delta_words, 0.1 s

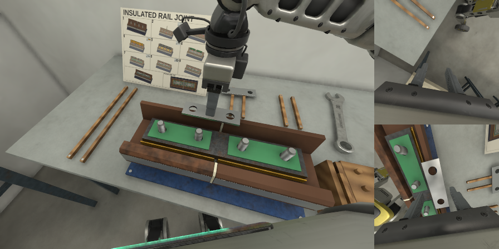R 64 240 257, 0 100 0, 28 0 96, 64. L -472 213 123, 0 100 -1, 14 -1 -99, 44. Base. Head -8 53. Camera 444, 0 79 61, 100 0 0

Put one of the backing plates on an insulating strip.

R down 3 tipaway 0 L right 0 B500500500
